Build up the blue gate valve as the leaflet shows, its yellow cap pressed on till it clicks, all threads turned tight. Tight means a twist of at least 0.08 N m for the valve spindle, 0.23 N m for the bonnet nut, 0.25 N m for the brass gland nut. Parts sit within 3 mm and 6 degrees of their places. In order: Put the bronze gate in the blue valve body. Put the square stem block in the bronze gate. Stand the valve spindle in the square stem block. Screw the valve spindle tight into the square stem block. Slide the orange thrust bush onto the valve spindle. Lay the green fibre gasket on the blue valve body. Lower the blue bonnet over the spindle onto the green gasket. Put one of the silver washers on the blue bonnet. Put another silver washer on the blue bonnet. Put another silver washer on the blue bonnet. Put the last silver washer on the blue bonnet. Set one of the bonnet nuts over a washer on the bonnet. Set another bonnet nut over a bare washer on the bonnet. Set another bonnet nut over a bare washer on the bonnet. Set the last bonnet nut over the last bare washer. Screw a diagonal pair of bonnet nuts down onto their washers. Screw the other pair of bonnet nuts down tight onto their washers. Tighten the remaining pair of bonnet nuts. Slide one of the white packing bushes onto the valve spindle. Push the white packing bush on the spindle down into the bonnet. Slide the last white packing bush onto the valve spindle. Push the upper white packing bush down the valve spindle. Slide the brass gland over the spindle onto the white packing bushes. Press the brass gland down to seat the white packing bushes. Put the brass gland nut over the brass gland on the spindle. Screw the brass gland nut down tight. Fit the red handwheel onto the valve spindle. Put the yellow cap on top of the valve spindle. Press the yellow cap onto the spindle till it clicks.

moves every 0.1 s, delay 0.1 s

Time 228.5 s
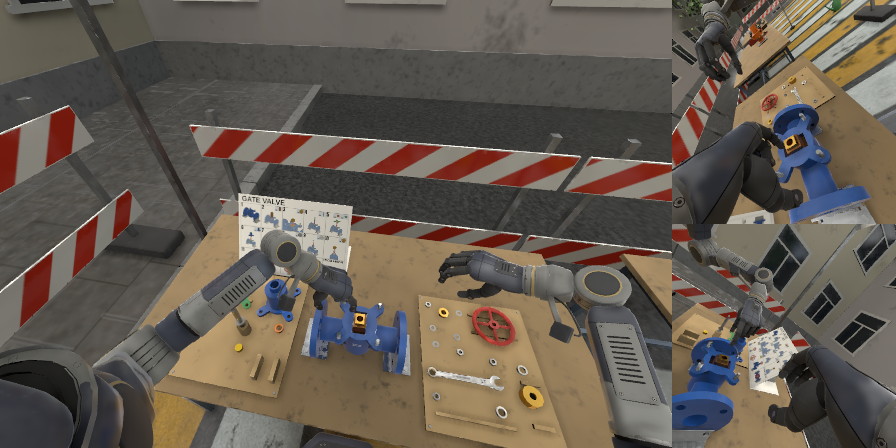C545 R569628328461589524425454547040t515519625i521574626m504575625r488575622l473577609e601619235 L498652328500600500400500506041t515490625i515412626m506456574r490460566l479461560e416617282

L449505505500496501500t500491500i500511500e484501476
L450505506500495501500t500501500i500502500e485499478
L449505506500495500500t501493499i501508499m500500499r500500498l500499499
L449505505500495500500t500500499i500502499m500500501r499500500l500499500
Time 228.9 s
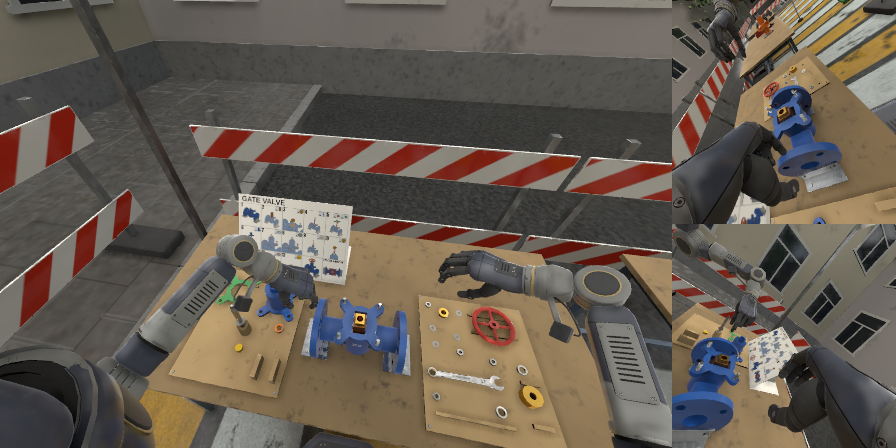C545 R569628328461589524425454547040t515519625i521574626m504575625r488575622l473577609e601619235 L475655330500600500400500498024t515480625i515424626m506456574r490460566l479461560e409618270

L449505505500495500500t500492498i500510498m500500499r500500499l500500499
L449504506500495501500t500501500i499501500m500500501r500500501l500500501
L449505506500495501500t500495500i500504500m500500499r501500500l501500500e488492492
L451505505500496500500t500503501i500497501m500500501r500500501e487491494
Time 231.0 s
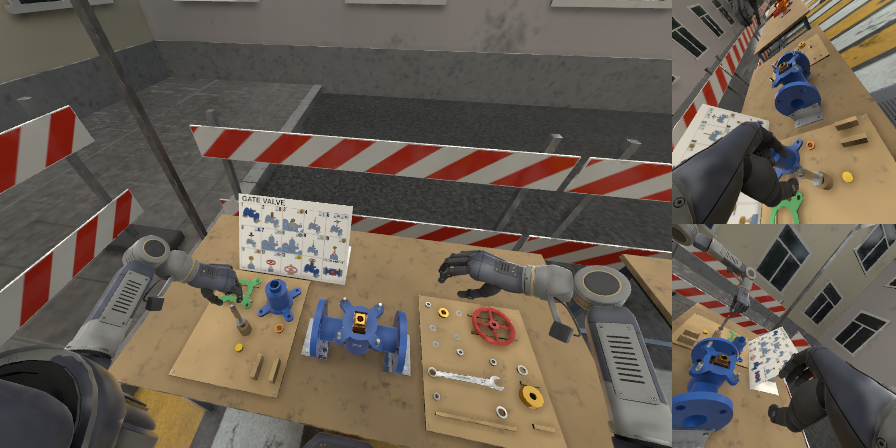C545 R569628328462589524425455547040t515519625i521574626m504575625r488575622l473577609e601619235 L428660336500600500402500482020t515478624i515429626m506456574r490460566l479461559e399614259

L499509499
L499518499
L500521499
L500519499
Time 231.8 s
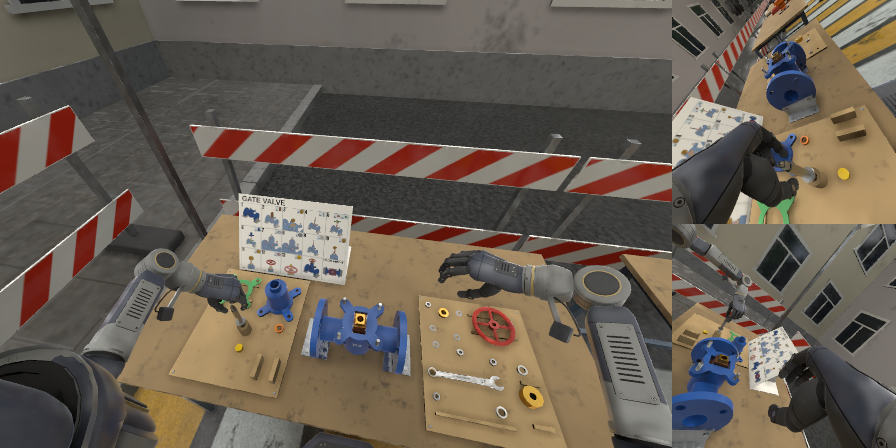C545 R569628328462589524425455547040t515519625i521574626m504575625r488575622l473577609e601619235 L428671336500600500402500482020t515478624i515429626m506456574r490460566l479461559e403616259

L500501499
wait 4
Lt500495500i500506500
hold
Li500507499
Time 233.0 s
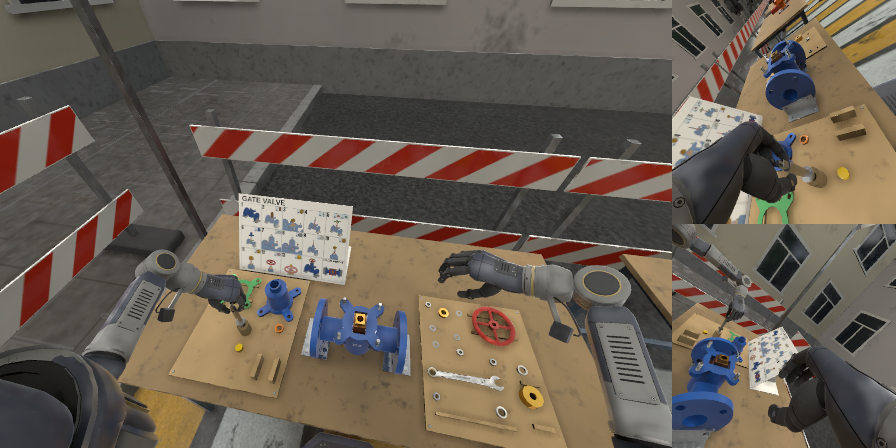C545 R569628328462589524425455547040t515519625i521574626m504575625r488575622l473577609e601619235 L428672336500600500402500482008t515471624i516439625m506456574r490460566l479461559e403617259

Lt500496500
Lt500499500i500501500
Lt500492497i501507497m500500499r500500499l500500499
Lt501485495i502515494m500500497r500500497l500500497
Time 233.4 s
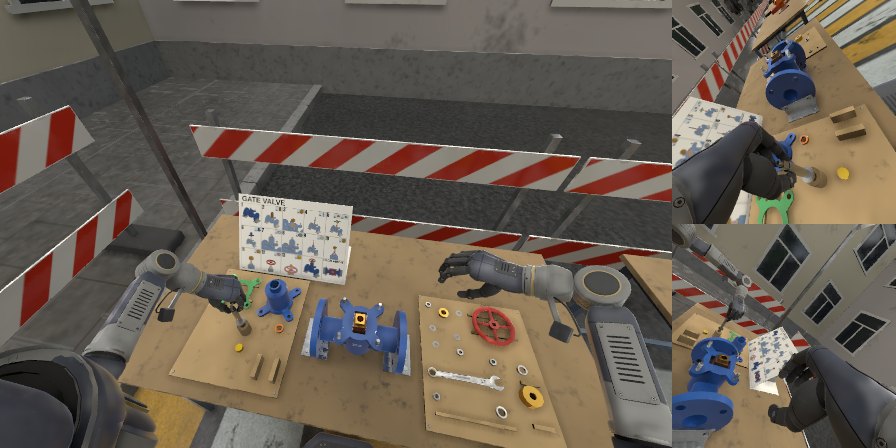C545 R569628328462589524425455547040t515519625i521574626m504575625r488575622l473577609e601619235 L428672336500600500402500482005t515469625i516440626m506456574r490460566l479461559e403617259

Lt502481493i504519492
Li503517493m500500497r500500497
Li503518493m500500497r500500497l501499498
L500498499m500500497l501499498
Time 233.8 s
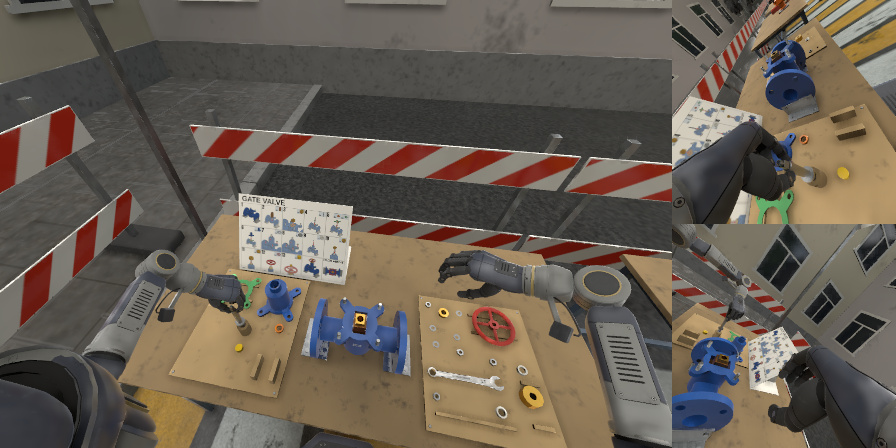C545 R569628328462589524425455547040t515519625i521574626m504575625r488575622l473577609e601619235 L428672336500600500402500482003t515467624i517442625m506456571r490460563l479460556e403617259

L500497499m500500497r500500497l500499498
L500494499
L500491499m500500497r500499497l500500498e495496501
L500487499
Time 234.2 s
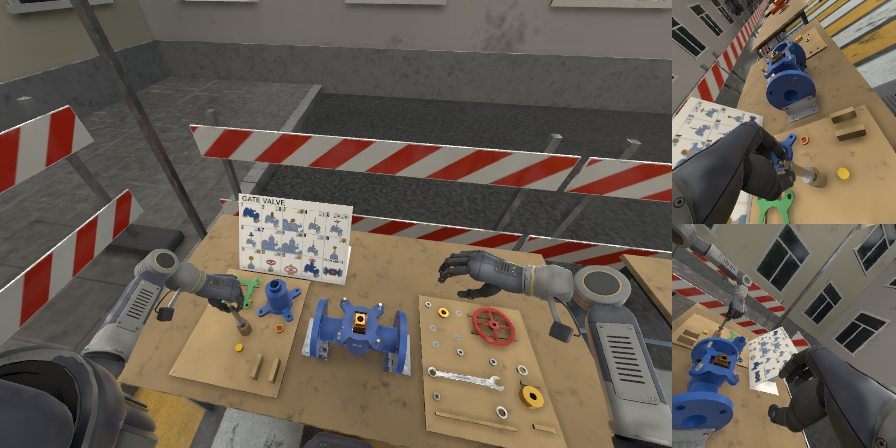C545 R569628328462589524425455547040t515519625i521574626m504575625r488575622l473577609e601619235 L428671336500600500402500482003t515467624i516442625m506456568r490460560l479459554e403617259

L500483499m500500497r500499498l500499498
L501479499
L501475499t503482494m500499497r500499499l500499498
L500477499
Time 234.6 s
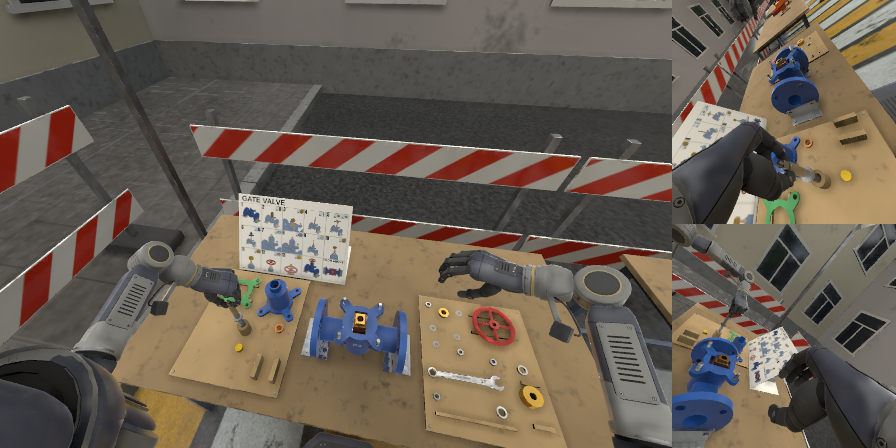C545 R569628328462589524425455547040t515519625i521574626m504575625r488575622l473577609e601619235 L428663336500600500402500482003t515467624i516442625m506456564r490459557l478458552e401615259

L500482499
L500488499r499499499
L500494499
hold
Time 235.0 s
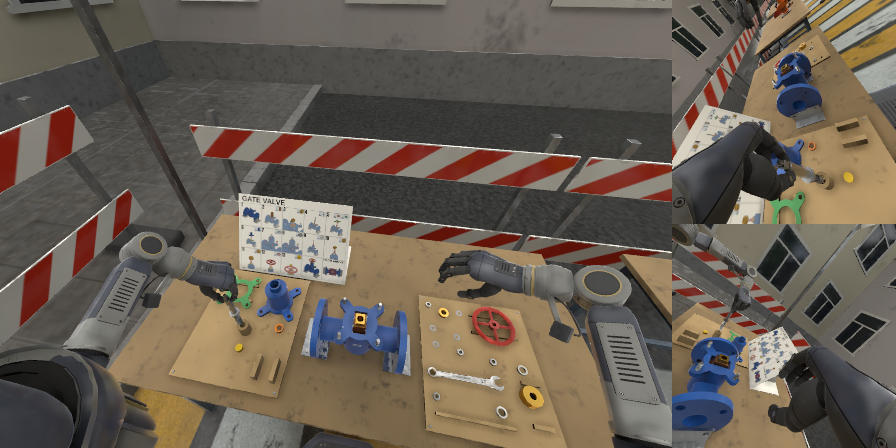C545 R569628328462589524425455547040t515519625i521574626m504575625r488575622l473577609e601619235 L428657336500600500402500482003t515467624i516442625m506455563r490458556l478458551e399613260

hold
hold
hold
R500497499 L500496498e498495501
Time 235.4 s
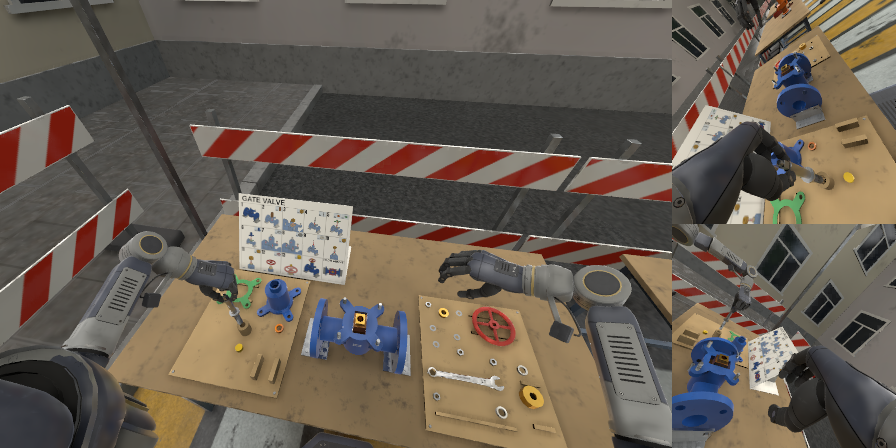C545 R569628328462589524425455547040t515519625i521574626m504575625r488575622l473577609e601619235 L428657336500600500402500482003t515467624i516442625m506455563r490458556l478458551e399613260

R500491499e502490501 L500490498e498489501
R500483499e502483501 L500482499e499483501
R501477498e502479502 L501476499e499479502
R501475498e502478503 L501474499e499478502
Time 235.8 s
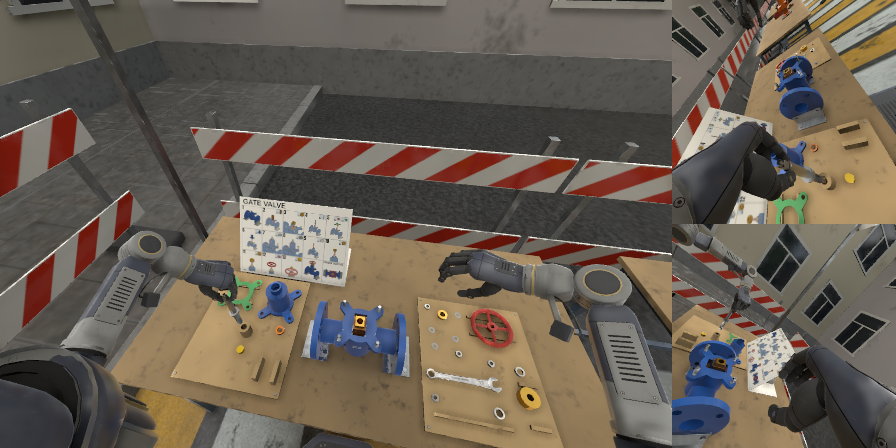C545 R569628328462589524425455547040t515519625i521574626m504575625r488575622l473577609e602620235 L428656336500600500402500482003t515467624i516442625m506455563r490458556l478458551e398614259

R500477498e501479502 L500477498e499479502
R500479499e500480502 L500479499e500480501
R500481499e500480502 L500480499e500480502
R500484499e499481501 L500482499e501480501
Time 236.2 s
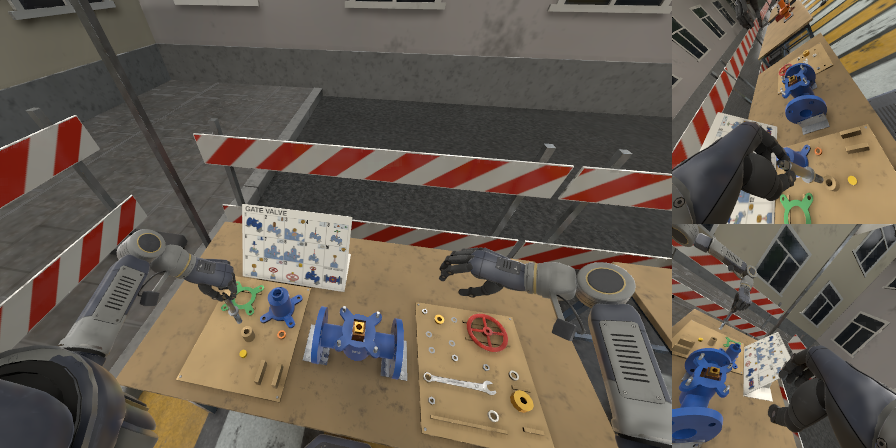C545 R569626328462589524424455547040t515519625i521574626m504575625r488575622l473577609e602618235 L428655336500600500402500482003t515467624i516442625m506455563r490458556l478458551e398612260

R501490499e498485500 L500489499e501484501
hold
R500500498
hold
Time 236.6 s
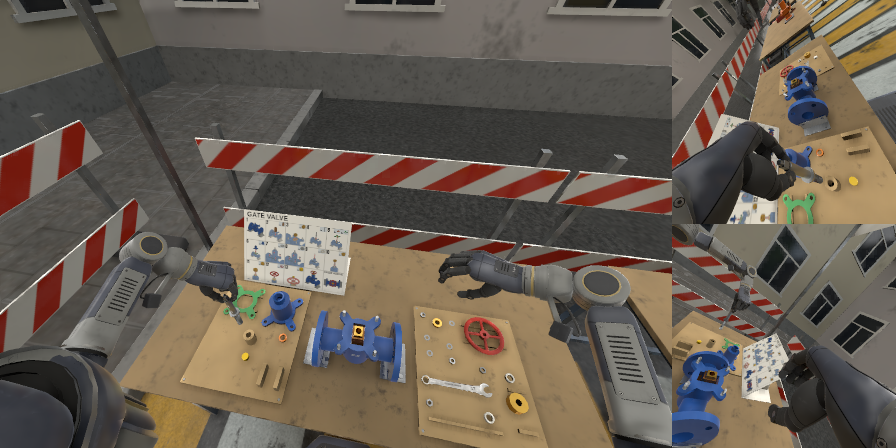C545 R569629328462589524425455547040t515519625i521574626m504575625r488575622l473577609e601619235 L428657336500600500402500482003t515467624i516442625m506455563r490458556l478458551e398612260

hold
Lt504482494i503517493r500499500
L506497497500497500500
L515495496500492500500
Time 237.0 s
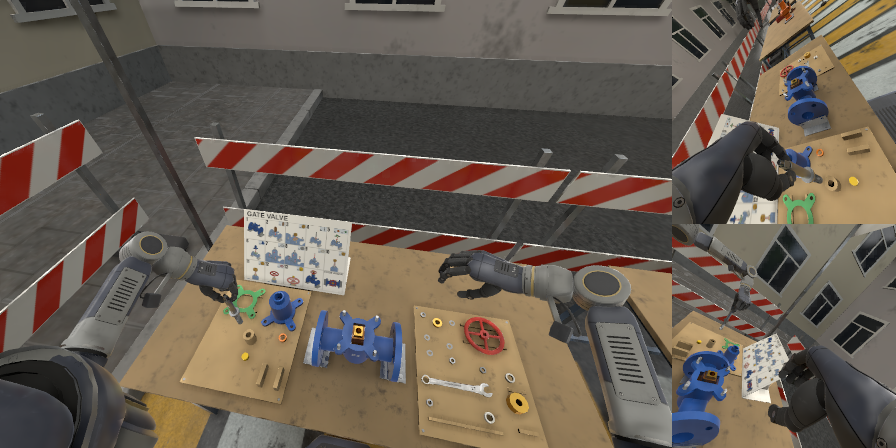C545 R569628328462589524425455547040t515519625i521574626m504575625r488575622l473577609e601619234 L428657336500600500402500482003t516467624i517442625m506455563r490457556l478458551e398612259

L527494495500485500500
L538492494500479501500
L545491493500475500500
L548490493500473500500
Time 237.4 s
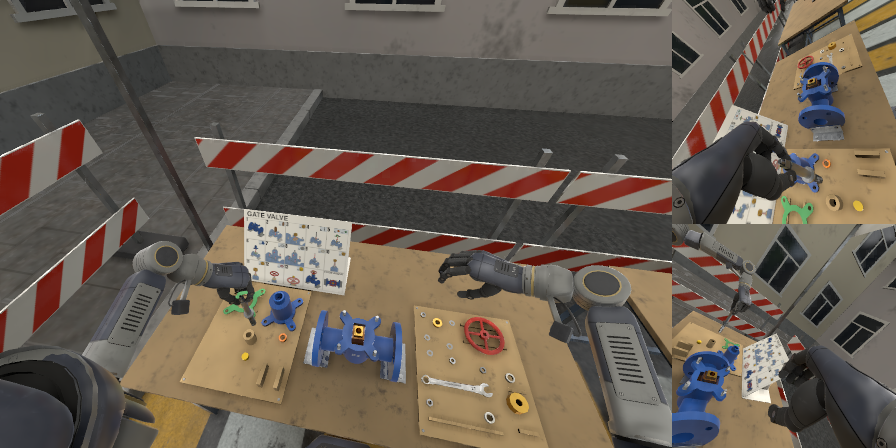C545 R569628328462589524425455547040t515519625i521574626m504575625r488575622l473577609e601619234 L441654334500600500410499457003t517467624i518442625m506455563r490457556l478458551e404618254

L549490493500473500500e531520487
L549490493500472500500e534519490
L549490493500472499500
L549490493500472499500
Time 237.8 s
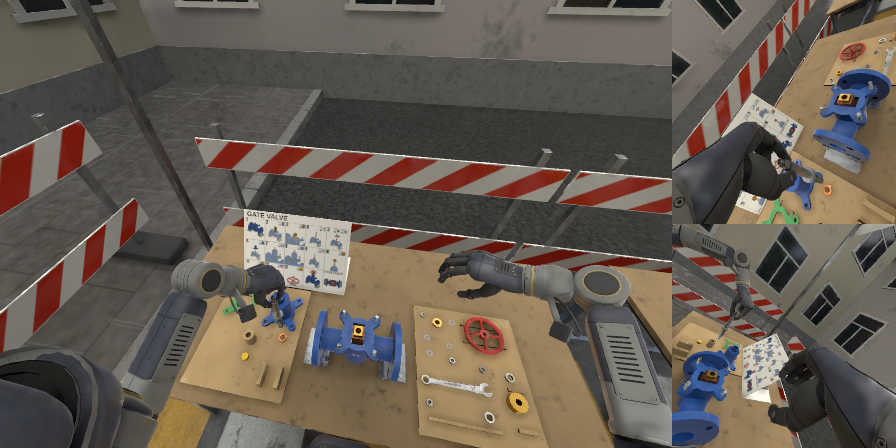C545 R569628328462589524425455547040t515519625i521574626m504575625r488575622l473577609e601619235 L463651332500600500435500424003t517467624i518442625m506455563r490457556l478458551e418628247

L542491494500475500500
L531492495500481500500
L523494496500486500500e536507498
L520497496500487500500e551505489
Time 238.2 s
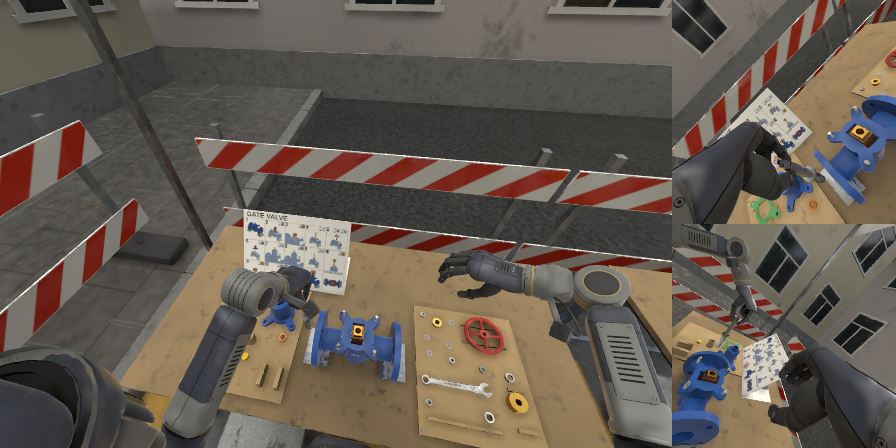C545 R569628328462589524425455547040t515519625i521574626m504575625r488575622l473577609e601619235 L480647330501600500464500407003t517467624i518442625m506455563r490457556l478458551e436634246

L523497494500486500500e571500479
L534494493500480500500
L544491492500475500500t504482494
L547490493500473500500
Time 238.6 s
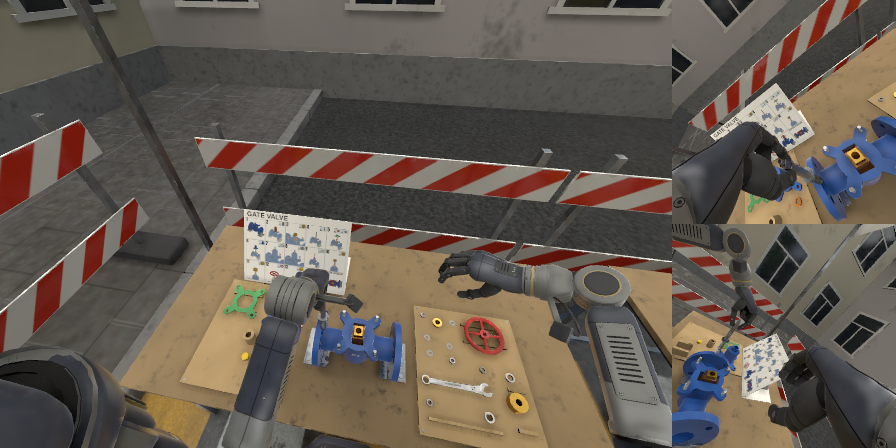C545 R569628328462589524425455547040t515519625i521574626m504575625r488575622l473577609e601619235 L494646328502600499491500400003t517467624i518442625m506455563r490457556l478458551e465634239

L544491494500474501500e554476490
L535491495501479501500
L525494496501484500500
L515500497501489500500
